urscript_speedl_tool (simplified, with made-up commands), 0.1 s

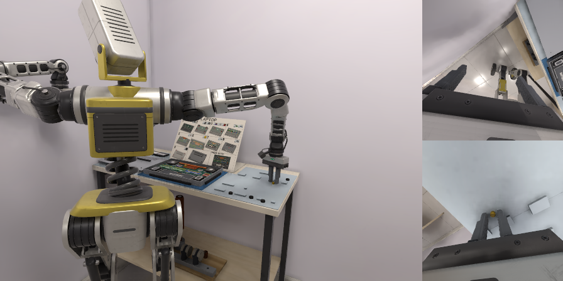R 302 408 1086, 0 100 0, -67 0 74, 22. L -644 133 1075, 0 100 0, 97 0 24, 110. Base. Camera 427, 1 20 98, 100 -3 0

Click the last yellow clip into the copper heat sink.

right: speedl(in_tool([-0.003, 0.000, 0.010, 0.00, 0.00, 0.00]), a=5)
right: rq_move(205)
left: speedl(in_tool([0.000, 0.000, 0.000, 0.00, 0.00, 0.00]), a=5)
left: rq_move(0)
set_base([0.000, 0.000, 0.00])
